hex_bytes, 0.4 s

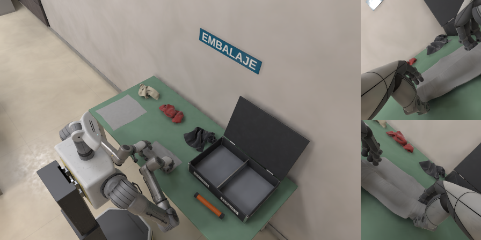R -64 1572 964, 1 100 1, 66 -2 76, 33, tips 14 26 135, 25 74 136, 6 75 136, -11 67 131. L -208 1569 1092, 20 95 23, -63 31 -72, 57, tips 13 -14 134, 25 -87 136, 6 -87 136, -11 -88 131. Base. Camera 1603, 2 75 67, 100 -2 0

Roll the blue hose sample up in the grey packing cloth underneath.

8007C57EC6227FC801D358007FA7F48008008008008008008008008007FC82080C6557EB7FE72B800800800800800800800800800800800800800800800
